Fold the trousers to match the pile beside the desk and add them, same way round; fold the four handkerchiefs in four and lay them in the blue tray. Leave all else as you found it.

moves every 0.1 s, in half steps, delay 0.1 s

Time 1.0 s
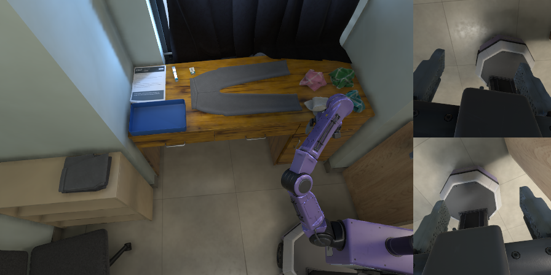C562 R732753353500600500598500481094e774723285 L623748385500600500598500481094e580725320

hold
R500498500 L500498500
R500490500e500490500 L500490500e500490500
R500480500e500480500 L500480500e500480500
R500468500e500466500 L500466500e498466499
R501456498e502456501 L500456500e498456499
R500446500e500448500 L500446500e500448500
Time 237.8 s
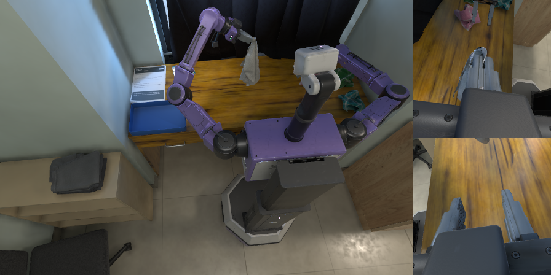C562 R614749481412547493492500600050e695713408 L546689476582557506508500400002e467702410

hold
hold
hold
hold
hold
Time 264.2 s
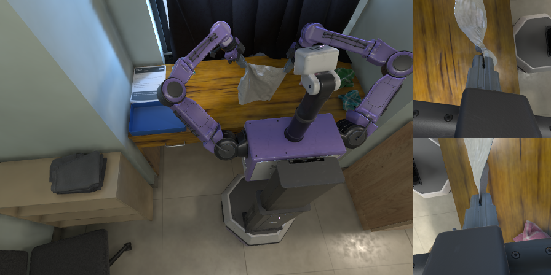C562 R593724461476597498491500600002e672668410 L540711457554584499481511402001e464670388

R520478498503500465500 L499524491485470480500e466530482
R522478497503500465500 L499524491485470482500
R522478499502500467500e458472494 L500522494487474483500
R515484499502500475500 L502516494491482489500
hold
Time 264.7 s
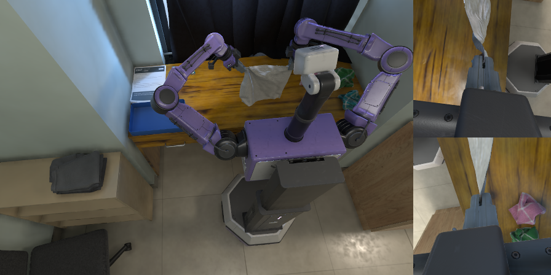C562 R597720460501600500492500600002e662660408 L540716456565576504504502400001e457676384

R503498499 L501502498499496497500
L500500500
hold
hold
hold
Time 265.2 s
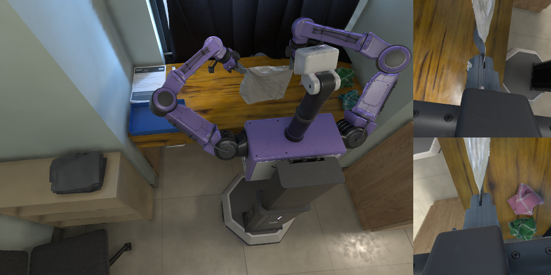C562 R598719460507600501492500600002e660659408 L540717455567574505508500400001e456677383

hold
hold
hold
hold
hold
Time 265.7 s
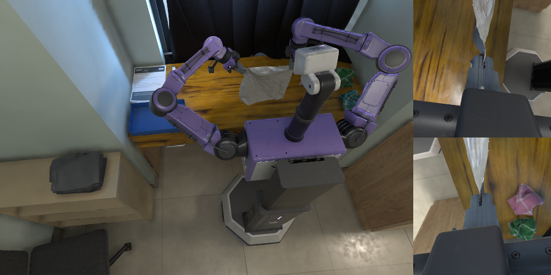C562 R598719460507600501492500600002e660659408 L540717455567574505508500400001e456677383

hold
hold
hold
hold
hold
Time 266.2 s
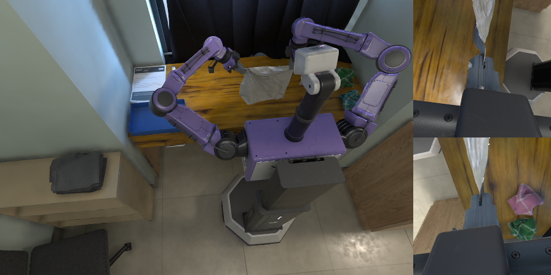C562 R598719460507600501492500600002e660659408 L540717455567574505508500400001e456677383

hold
hold
hold
hold
R503502497 L497504497500500513500
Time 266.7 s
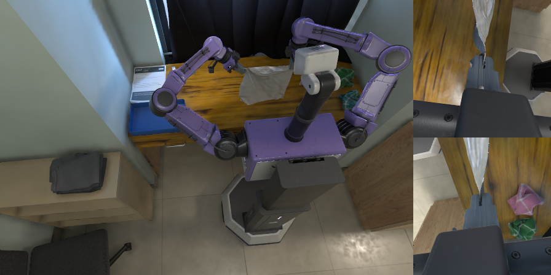C562 R598719460507600501492500600002e660659408 L540717455567574505508500400001e456677383

R504508493 L494510494499500523500
R507510492 L490514491498500531500
R508512490 L490514491498500533500
R507510492 L490514491497500535500
R507510492 L490512492498500533500
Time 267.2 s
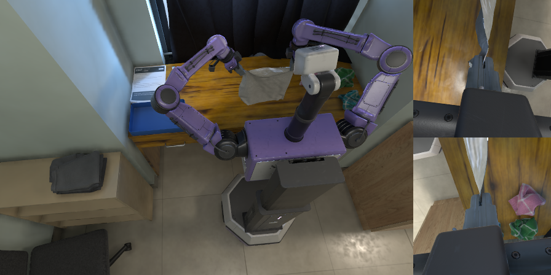C562 R599720459507600501492500600002e662659408 L538719454553585504508500400001e461671383

R504506493 L494508494499500523500
R503504497
hold
L498500499
hold
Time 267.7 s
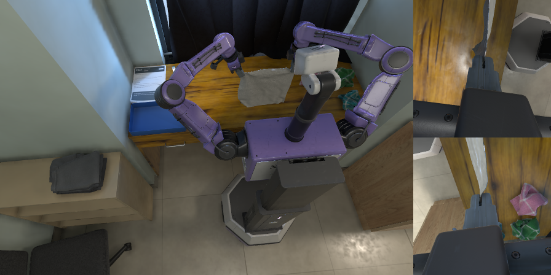C562 R600722458507600501492500600002e663660407 L537721453542591503508500400001e464667384

hold
L500500500
hold
hold
hold
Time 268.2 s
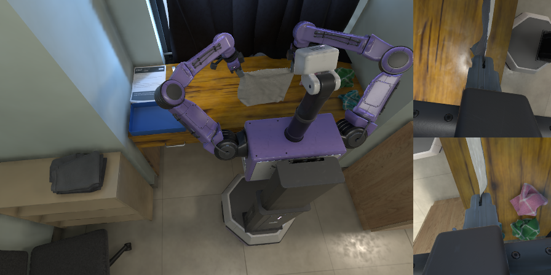C562 R600722458507600501492500600002e663660407 L537721453542591503508500400001e464667384

hold
hold
hold
hold
hold
R496500537 L498502537
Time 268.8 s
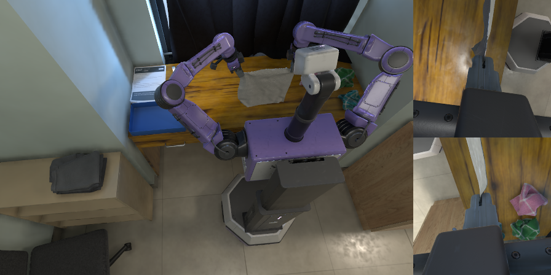C562 R600722458507600501492500600002e663660407 L537721453542591503508500400001e464667384

R494502576499500502500 L496504577
R491506609e452528556 L494506608
R491510617e447534558 L493510618
R493514603e451536553 L496512602
R494518582 L496516583
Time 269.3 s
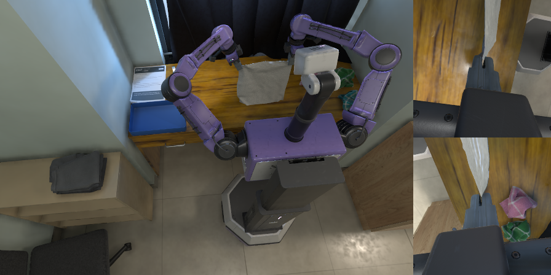C562 R598722475506600499492501600002e653665417 L536722470542591502507499400001e472669397

R496520568 L496520568
R495524559 L495524559
R498534531506502500500 L498534531506498500500
R501544498511502499500 L499542497510498501500
R502546469515500501500 L502546467515500501500
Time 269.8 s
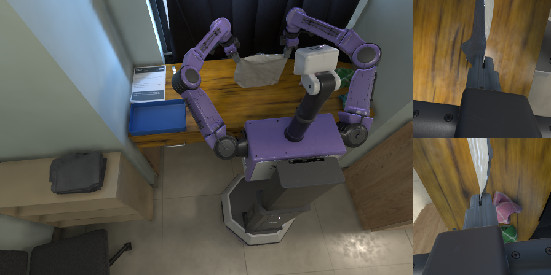C562 R597727487506600500492500600002e647670423 L535726483542591503508500400001e477672404

R502546454516500501500 L503546453515500501500
R504548449516500503500e551494479 L505550447515500501500e455504464
R505554447514500503500e549496478 L505554447515500501500
R504554444512500502500e545496479 L504556444515500501500
R503554440515500501500e537494478 L505552441515500501500
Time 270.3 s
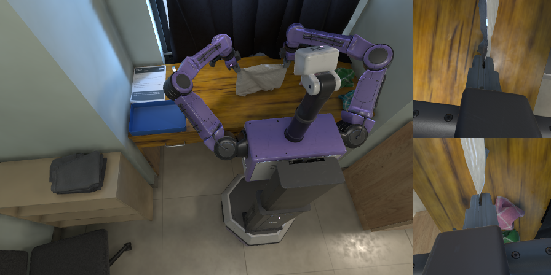C562 R598738479505599512492489599002e657668419 L536737474541590513508511401001e469673397

R504552438515500501500 L504552436515500501500
R504552438515500501500 L506552437515500501500
R505554441515500501500 L506554439514500503500
R502554442513500500500 L505554441512500502500
R504552442508500501500 L504552442508500501500
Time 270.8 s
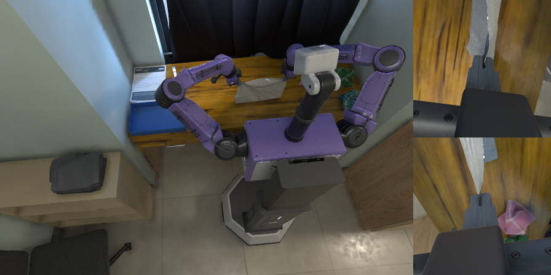C562 R599749466505597522493478597002e664666414 L537749461541588523508522403001e462673389

R504548442e508502494 L504550444
R504548444502500501500e507504498 L504548444502500501500
R504548444e503504503 L504548444
R503548446 L503548446e502492494
R504548444 L504548444
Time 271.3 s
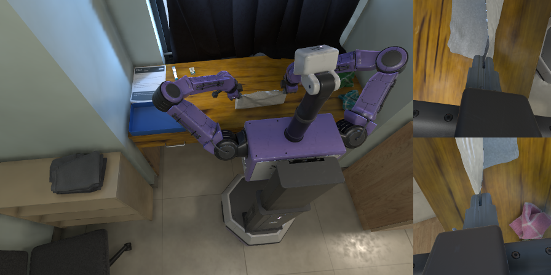C562 R600760454505596526493474596002e665666413 L538760449540588527508526404001e461671385

R503550446 L504548444
R502546448 L502544448
R504532463 L504532463
hold
hold
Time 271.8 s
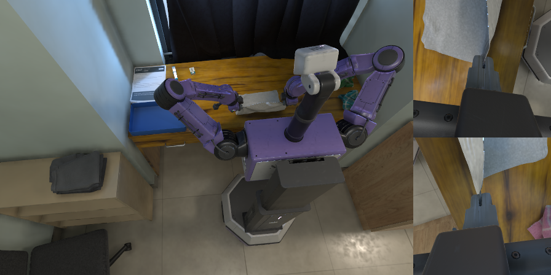C562 R600770443505596526493474596002e663666414 L539770438540588527508526404001e465667385

hold
hold
hold
R499500523485500499500 L497498520487500500500
R499498548472500497500 L497496541473500499500
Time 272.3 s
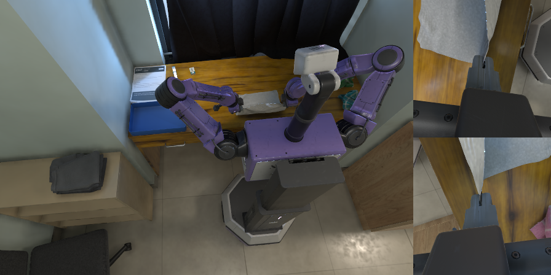C562 R600770443505597526493475596002e663666414 L539770438540588526508525404001e465667386

R497498566459500497500e502546539 L496496556461500498500
R497498573457500496500e492552544 L497496560458500494500
R499506573461500498500 L499502565460500493500
R499512573467500498500 L501510568466500495500
R497520573471500499500 L499518571470500496500
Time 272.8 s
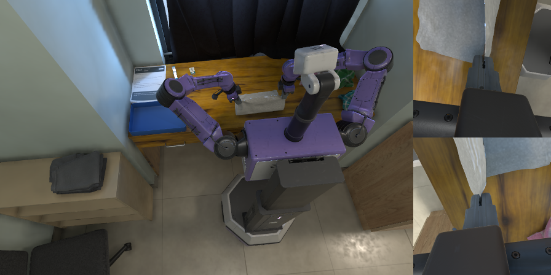C562 R600771457508600498492502600002e662675422 L538770450542591502508499400001e462679395

R497524573471500499500 L499524573472500497500
R498534571473500499500 L498532571473500498500
R498542565475500498500 L499542565475500498500
R499548561477500499500 L499548561476498496500
R498550556479500499500 L498550556478498497500
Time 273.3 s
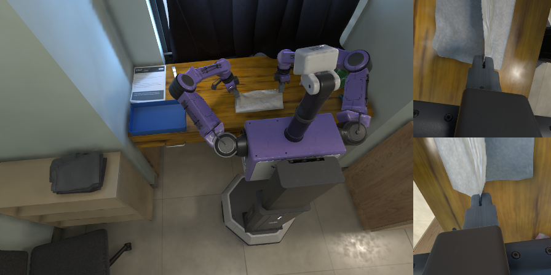C562 R599778473509597476492525596002e649690433 L537777466544588481507476403001e474691412

R499548546484500499500 L497546547482498498500
R499544534490500499500 L499542535487500500500
R503540524492500497500 L500538525492500499500
R502538520494500500500 L499538521494500500500
R501540522494500500500 L499538521494500500500
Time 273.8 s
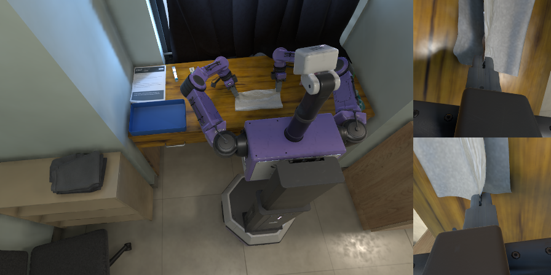C562 R599787480510594467492534594002e641700437 L537786473545585473507466406001e481700419

R499540521494500500500 L499538521494500500500
R499528515 L501526515
R500514506
hold
hold
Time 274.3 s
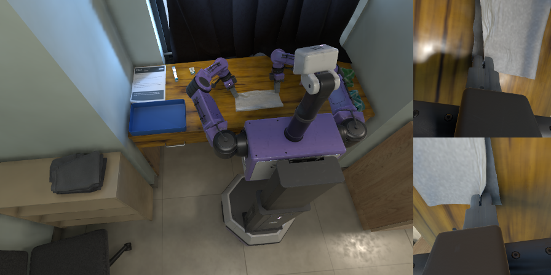C562 R599793483510593464492537593002e635709438 L537792477545584470507463407001e486707423

R501500498498500499500
R500500500
R500500500 L500500500498500499500
hold
hold
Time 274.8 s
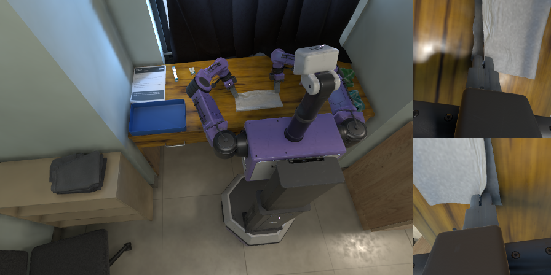C562 R599793483510592463493538592002e634710438 L537792477545584470507463407001e486708423

hold
R500500500500500500522 L500500500499500502522
R500498500
hold
L500500500500500500500
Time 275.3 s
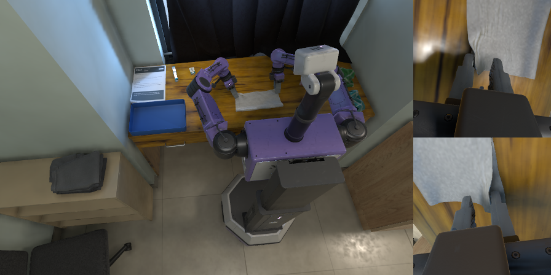C562 R599793483510592463493538592024e634709438 L537791476545584470507463408023e487707423

hold
R500498500 L498498499
R500498506504500499500 L498498506504500499500
R500498519513500500500 L496496520513500500500
R501498530518500502500e513492500 L494496530518500502500
R501498536523500501500 L492496535523500501500
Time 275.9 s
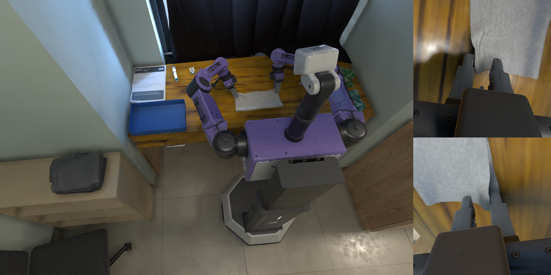C562 R599792486510594468493533594024e635708438 L536791479545586474507468406023e486707423

R504488533525500502506 L490486530525500502506
R507468523529500501500 L489470522528500503500
R508450513533500502500 L487450513533500502500e453448470
R511438506535500503500 L488440504535500503500
R519444500530508504524 L492448499528492503512
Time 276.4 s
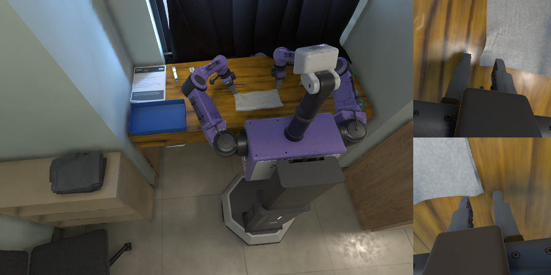C562 R600786491508599489492511599030e643697436 L534784484543590493507489401029e479699418

R531458496518520502500 L496468494513478506500
R544474489508532501500 L499488489499466508500
R550482489504538501500 L501498485492460510500
R551482485502542501500 L499500483491458510500
R551480485502542501500e542478480 L500500481491458510500
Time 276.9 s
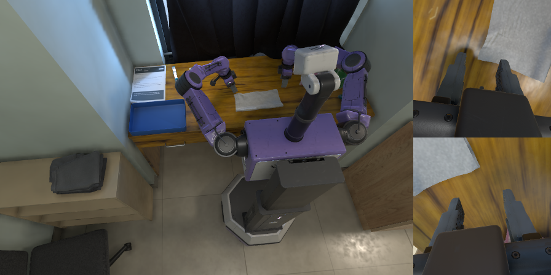C562 R609779489506600497513502599054e652687431 L534780482537593505530493405041e478688414

R551480485502542501500e541476478 L499500483491456510500
R553482486502542501500e541478478 L499500483490456511500
R551482485502542501500 L501500484490458511500
R551482485502540501500 L500500481491458510500
R551480485502540501500 L499500483491458510500
